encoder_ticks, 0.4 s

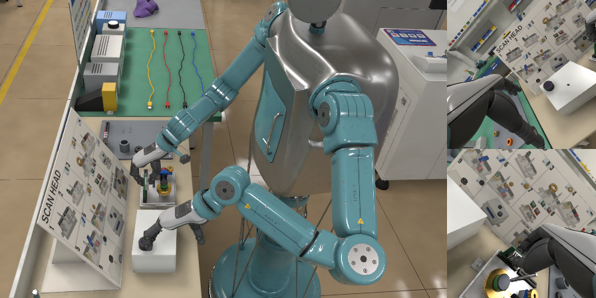R joints 35 4 -56 93 -4 -87 58, 472 4 878, 0 0 -100, 100 -3 0, 6, tips 15 37 124, 21 58 125, 4 58 125. L joints 9 59 -10 131 40 -76 37, 414 317 987, 1 0 -100, -100 6 -1, 96, tips 15 12 123, 21 -106 124, 4 -107 125. Torso joints 373. Base. Camera 478 917 1775, -19 -74 -64, -98 17 9
2448,2095,1410,3105,2005,1060,2705,6,15,37,124,21,58,125,4,58,125,2148,2718,1935,3541,2506,1178,2470,96,15,12,123,21,-106,124,4,-107,125,373,0,0,2048

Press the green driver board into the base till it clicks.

2440,2093,1407,3080,1998,1088,2710,0,23,87,88,19,24,104,5,35,112,2150,2716,1933,3537,2507,1178,2468,96,15,12,123,21,-106,124,4,-107,125,373,0,0,2048
